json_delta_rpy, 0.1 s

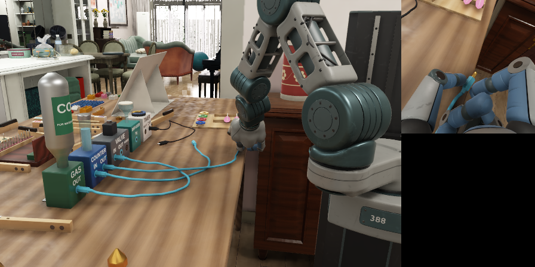R -211 -377 13, -71 -23 -67, 4 93 -36, 16, tips 0 -18 157, 21 0 125, 0 17 157, 24 0 98. Base. Camera 850 -118 380, -89 -35 -29, -37 93 0

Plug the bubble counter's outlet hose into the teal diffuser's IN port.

{"arm": {"rotation": {"roll": -0.1, "pitch": 0.0, "yaw": 0.0}}}
